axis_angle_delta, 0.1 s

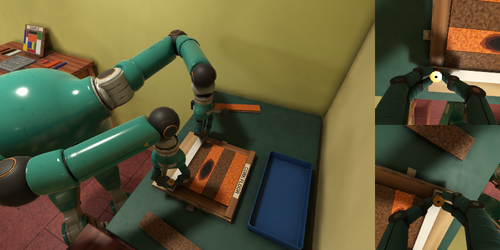R 360 282 38, -1 -2 -100, -56 -83 2, 15, tips 0 -17 145, 12 16 146, -12 15 146. L 235 472 37, 0 0 -100, 57 -82 0, 15, tips 0 16 145, 12 -16 146, -12 -16 146. Base. Camera 700 172 585, -66 34 -68, 49 87 -5

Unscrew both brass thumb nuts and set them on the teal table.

right position: -0.1 0.0 0.0; rotation: 0.00 0.00 1.00 19.5; gripper: 0.1; thumb: 0.0 0.1 0.0; index: 0.0 -0.1 0.0; middle: 0.0 -0.2 0.0
left position: 0.1 0.0 0.0; rotation: 0.00 0.00 1.00 19.0; gripper: 0.1; thumb: 0.0 -0.1 0.0; index: 0.0 0.1 0.0; middle: 0.0 0.1 0.0
base: 0.0 0.0 0.0
